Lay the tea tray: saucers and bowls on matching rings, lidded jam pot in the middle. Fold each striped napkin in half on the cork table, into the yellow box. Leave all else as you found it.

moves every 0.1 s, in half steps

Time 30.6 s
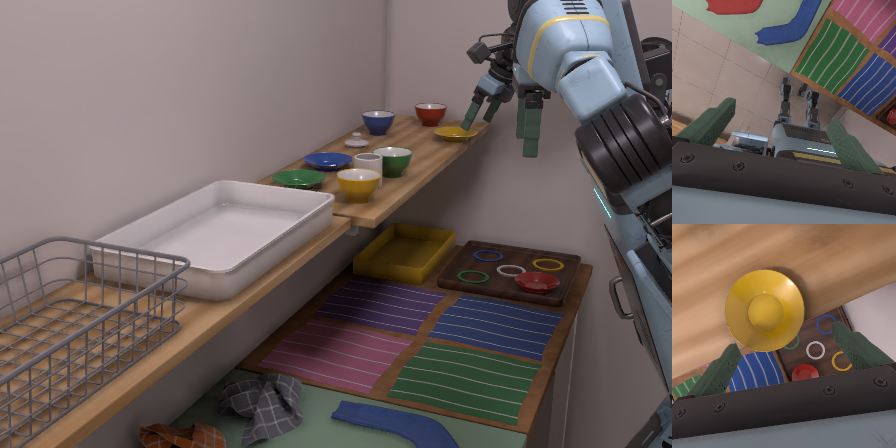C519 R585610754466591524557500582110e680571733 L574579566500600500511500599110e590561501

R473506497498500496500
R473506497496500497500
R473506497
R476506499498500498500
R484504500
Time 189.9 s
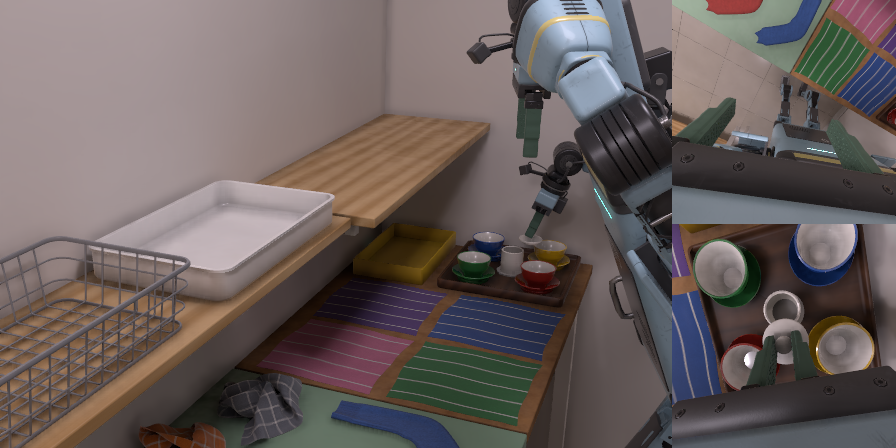C519 R623681752468594513539500592019e714624723 L574579566500600500511500599110e590561501

R479506509
R468508514
R464510517
R466512516e467506528
R477516511502500500500e474508519
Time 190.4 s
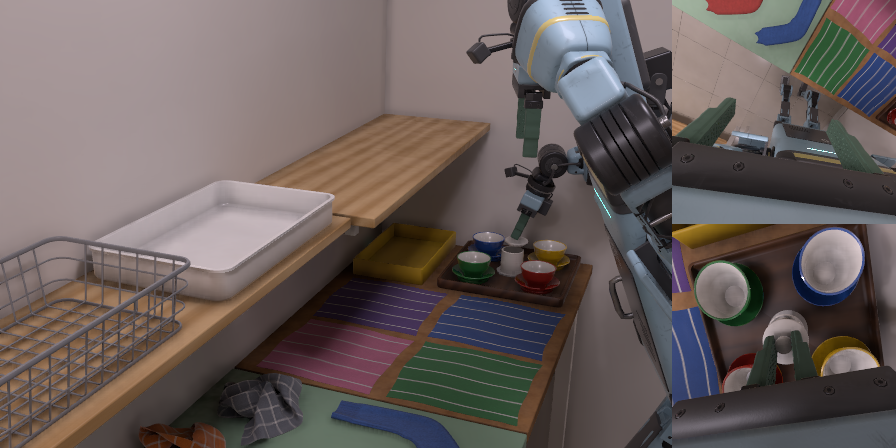C519 R615684756468594513539500592019e707624730 L574579566500600500511500599110e590561501

R489518505e487504510
R496516500e493500505
R500512500e500502500
R500510500
R500510500
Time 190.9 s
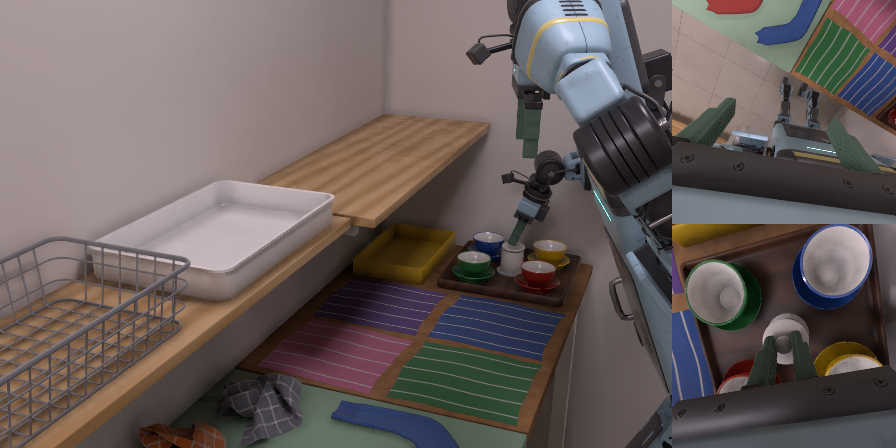C519 R614688757468594514539499592019e705625732 L574579566500600500511500599110e589562501

R500506500
R500508500
R500506500
hold
hold
R500500500
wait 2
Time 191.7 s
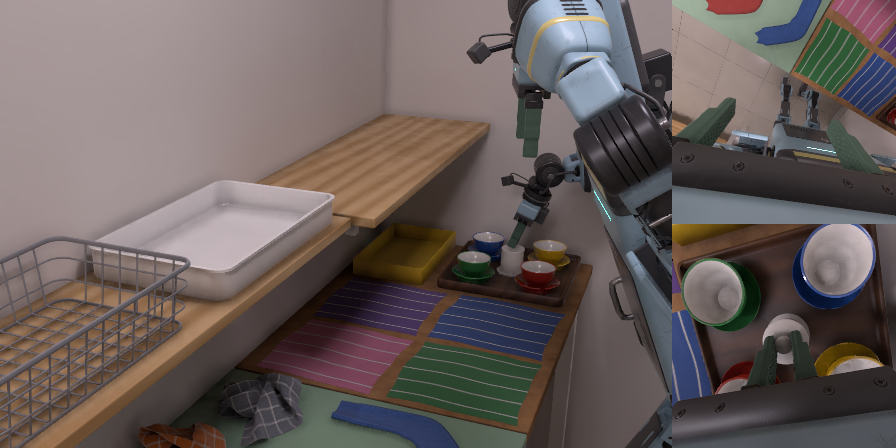C519 R614689757468594514539499592019e705625732 L574579566500600500511500599110e590562501

R500500500500500500527
hold
hold
hold
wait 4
R500498500
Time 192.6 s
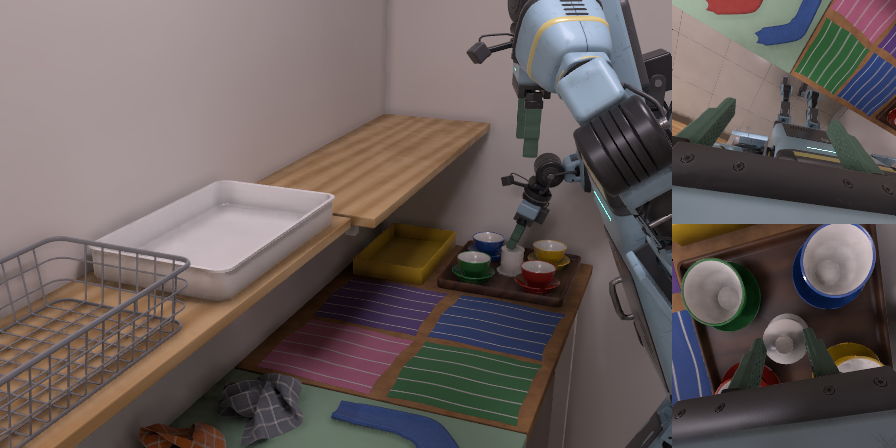C519 R614689757468594514539499592046e705625732 L574579566500600500511500599110e590562501

R500496500
R502486500
R502476498
R501470496
R499468494e504502498
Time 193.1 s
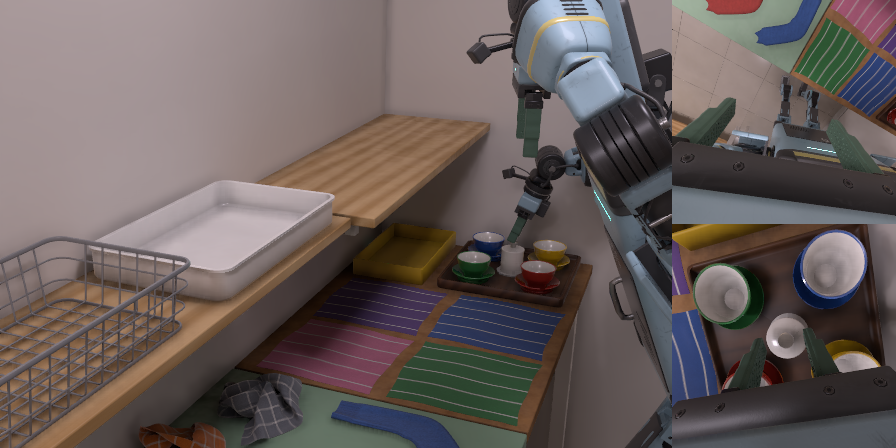C519 R614684756468594514539499592046e706624731 L574579566500600500511500599110e590562501

R490468481501500506500
R476466467503500510500
R468466456505500511500
R463466450506498515500e498512498
R465468450506498515500e494512501
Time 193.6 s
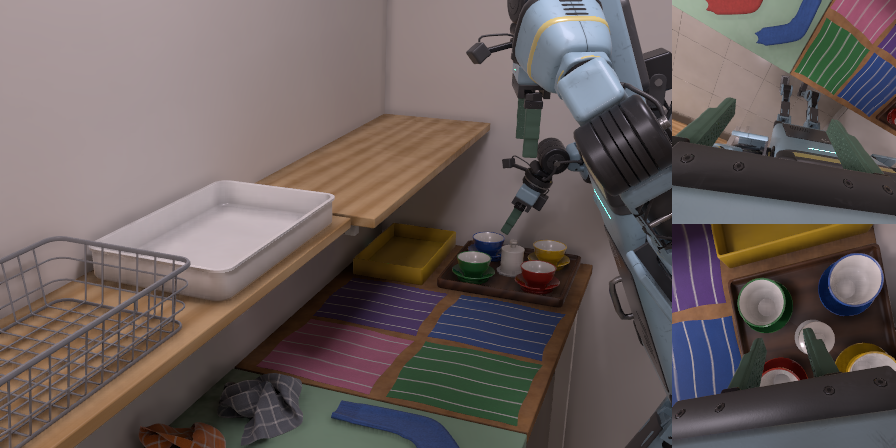C519 R607675746459589518538500592046e706625731 L574580566500600500511500599110e590562501

R468472458504500514500e491508505
R478480472503500508500e493502507
R490494487
R495498495500500502500
hold
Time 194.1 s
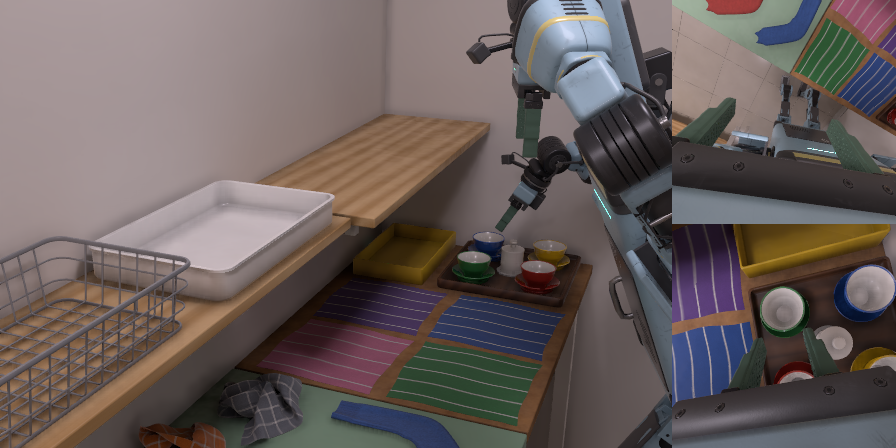C519 R603671740454587520539500592046e705626732 L574579566500600500511500599110e590561501

hold
hold
B499500499
B494504490
B485510473
